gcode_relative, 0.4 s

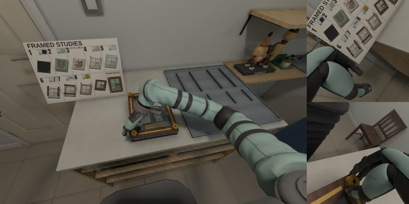R 364 8 58, -2 2 -100, -45 89 3, 16, tips 12 24 104, 20 53 105, 4 53 105. L 436 443 177, 0 0 -100, -97 25 0, 11, tips 13 -23 104, 13 -56 105, 6 -36 62. Base. Head -12 42. Camera 139 -15 514, 63 -15 -76, -20 -98 3

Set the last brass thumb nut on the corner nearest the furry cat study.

T1 G91 G1 X-1.4 Y0.6 Z-0.3 A-0.2 B-0.2 C-41.4 S1.1
T2 G91 G1 X0.0 Y0.0 Z0.0 A0.0 B0.0 C0.0 S10.3
